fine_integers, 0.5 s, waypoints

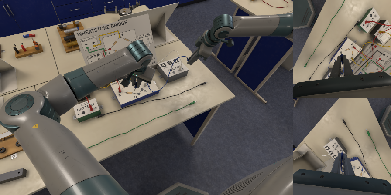R 673 -288 207, 35 7 -93, -69 69 -21, 11. L 649 37 213, 32 -10 -94, 71 68 17, 11. Base. Camera 171 249 828, 51 -29 -81, -46 -89 3
67260,-28784,20653,-11075,25477,-1043,1089,64913,3678,21267,11285,25677,559,1091,0,0,0

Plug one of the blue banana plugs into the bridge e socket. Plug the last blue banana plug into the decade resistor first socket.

68422,-27363,22472,-7027,23936,1198,0,66414,-1689,22696,7735,23922,-1679,0,3,-5,-3
